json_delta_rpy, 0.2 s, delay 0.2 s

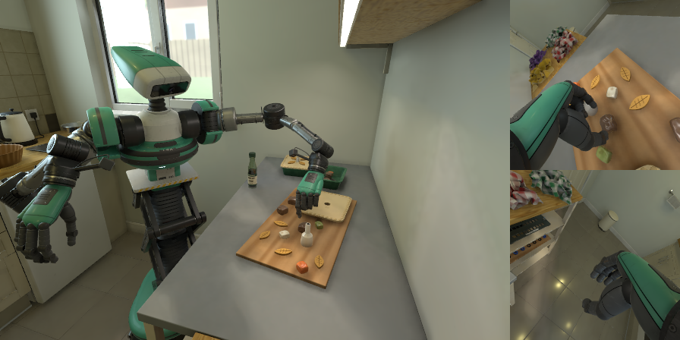R 520 -349 177, 0 -1 -100, 78 -63 0, 40, tips 15 19 124, 21 74 125, 4 74 126, -12 75 122, -27 77 109. L 580 316 90, 0 0 -100, -42 91 0, 29, tips 15 -16 124, 15 -78 125, 6 -44 74, -10 -40 66, -21 -39 59. Base. Camera 1139 -245 540, -78 51 -36, 55 84 0

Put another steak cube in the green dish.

{"right": {"grip": 0.42}, "left": {"position": {"x": 0.5, "y": 0.3, "z": -17.8}, "rotation": {"roll": 0.0, "pitch": 0.1, "yaw": -1.2}, "grip": 0.28, "thumb": {"thumb_x": -0.9, "thumb_y": -3.1, "thumb_z": 0.0}, "index": {"index_x": 0.0, "index_y": 1.2, "index_z": 0.0}}}
